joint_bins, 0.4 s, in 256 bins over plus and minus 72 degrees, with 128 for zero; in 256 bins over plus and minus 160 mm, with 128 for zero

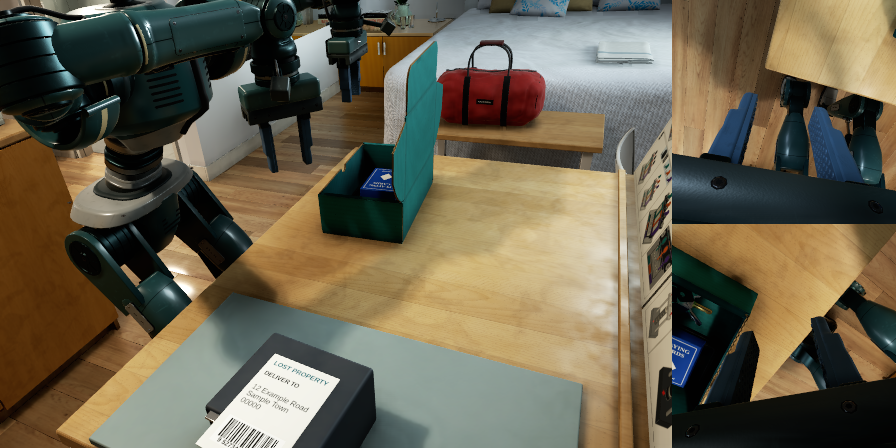R joints 113 41 -100 112 -72 88 -65, 406 -142 146, 1 1 -100, -72 -69 -1, 44. L joints 111 61 -98 122 -75 94 -119, 369 236 136, 0 0 -100, -1 -100 0, 44. Torso joints 346. Base. Camera 760 -775 450, -36 78 -51, 93 37 -8

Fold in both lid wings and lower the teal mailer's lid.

129 127 128 121 130 130 131 103 128 122 128 120 129 129 139 101 128 128 128 128
